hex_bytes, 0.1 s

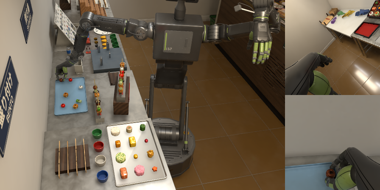R -529 1136 1561, -13 91 -40, -96 0 29, 11, tips 15 27 125, 15 63 125, 7 44 71, -10 40 63, -21 39 57. L 502 608 1061, 0 100 0, 5 0 100, 96, tips 15 12 123, 21 -106 124, 4 -106 125, -13 -107 122, -28 -104 102. Base. Camera 1161, 2 63 78, 100 -3 0

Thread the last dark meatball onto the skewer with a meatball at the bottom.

80E7FC7E0800800800FFF8008008008008008008008007F480180C7FF8008008007FC800801800800800000800800800800800800800800800800800800800800800800800800
